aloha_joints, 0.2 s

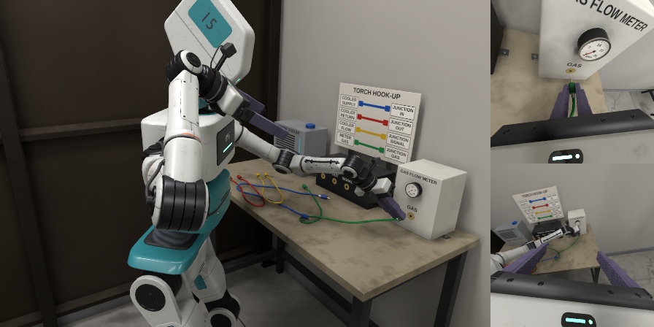R joints 97 61 -19 139 -67 89 66, 292 -131 1285, 62 61 -50, 55 -79 -29, 128. L joints 53 22 -49 77 16 -74 -89, 714 214 894, 69 15 -70, 61 -65 46, 16. Torso joints 359. Base. Camera 411 -998 1470, -19 93 -33, 98 21 1
[0.931, 0.386, -0.848, 1.351, 0.279, -1.289, -1.554, 0.13, 1.697, 1.066, -0.330, 2.432, -1.165, 1.554, 1.152, 1.00, 0.359, 0.000, 0.000, 0.000]

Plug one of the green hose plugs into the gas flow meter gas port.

[0.944, 0.384, -0.844, 1.310, 0.290, -1.261, -1.573, 0.00, 1.697, 1.065, -0.330, 2.432, -1.166, 1.554, 1.152, 1.00, 0.359, 0.000, 0.000, 0.000]
